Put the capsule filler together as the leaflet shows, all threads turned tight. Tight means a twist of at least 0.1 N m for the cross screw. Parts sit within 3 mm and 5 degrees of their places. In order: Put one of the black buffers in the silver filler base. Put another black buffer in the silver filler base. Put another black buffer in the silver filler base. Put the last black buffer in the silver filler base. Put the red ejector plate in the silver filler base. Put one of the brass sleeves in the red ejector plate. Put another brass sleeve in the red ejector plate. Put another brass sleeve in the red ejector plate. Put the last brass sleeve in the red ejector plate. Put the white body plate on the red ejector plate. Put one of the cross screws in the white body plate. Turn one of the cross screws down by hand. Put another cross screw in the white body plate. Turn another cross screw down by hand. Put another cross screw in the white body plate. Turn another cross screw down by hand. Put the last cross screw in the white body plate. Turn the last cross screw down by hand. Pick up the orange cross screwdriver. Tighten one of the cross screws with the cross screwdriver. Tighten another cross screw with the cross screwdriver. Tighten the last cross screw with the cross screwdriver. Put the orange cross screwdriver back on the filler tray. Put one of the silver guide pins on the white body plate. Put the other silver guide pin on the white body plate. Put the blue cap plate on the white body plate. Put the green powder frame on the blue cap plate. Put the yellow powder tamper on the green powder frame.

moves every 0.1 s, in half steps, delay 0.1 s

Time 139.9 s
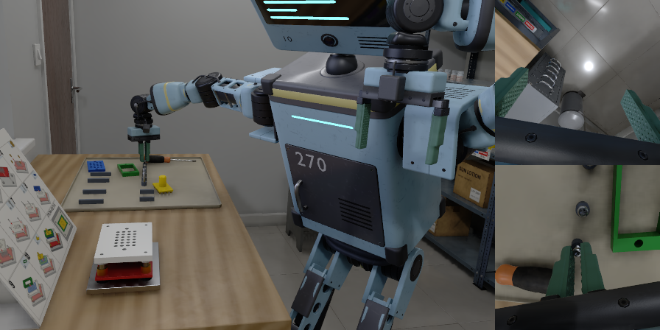C515 R409613675501600500415501447009e475540641 L561541426501600501569500428110e637490423

R509430464500490500500
R515442437500476500500e551468525
R520466413500462500500e550476524
R520484399497456499500e545480517
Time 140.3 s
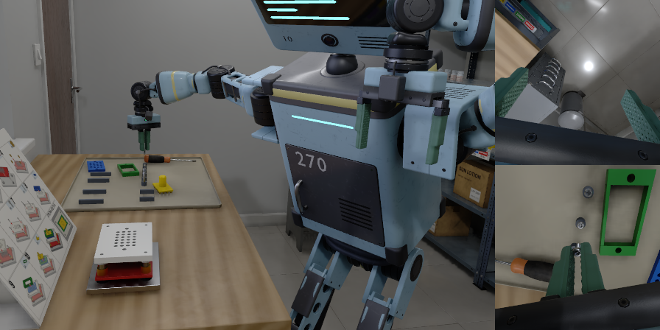C515 R411601663500600501425501433009e485533646 L561541426501600501569500428110e637490423

R524494394497456499500e533484512
R525498391499458498500e526488508
R525498391499458498500e516490504
R523498392497458499500e508496502
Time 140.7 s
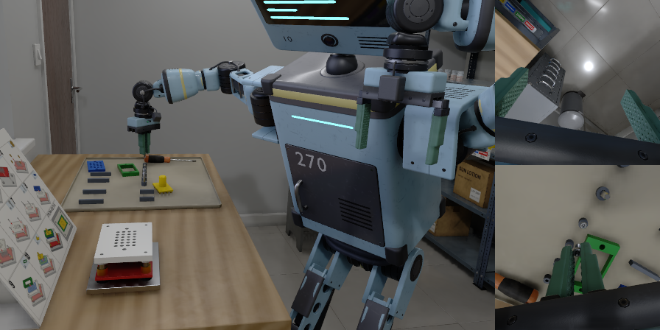C515 R416600643500600501447501415009e491531648 L561541426501600501569500428110e637490422

R522498390497456499500e500498500
R522498390499456498500e492500498
R523498392499458498500e485502495
R525496391499458498500e480508494
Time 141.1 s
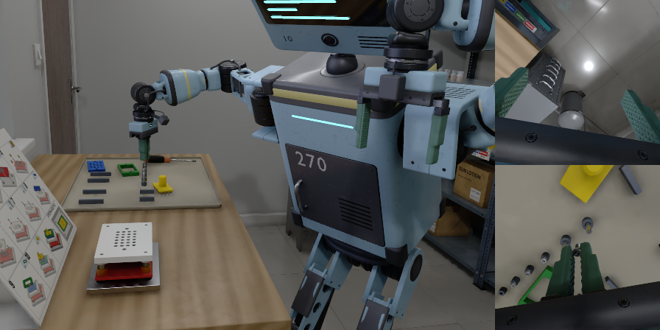C515 R420599620500600501476501403009e491530648 L561541426501600501569500428110e637490423

R526496393499458498500
R523496392497458499500
R523498392499456498500
R523496392499456498500
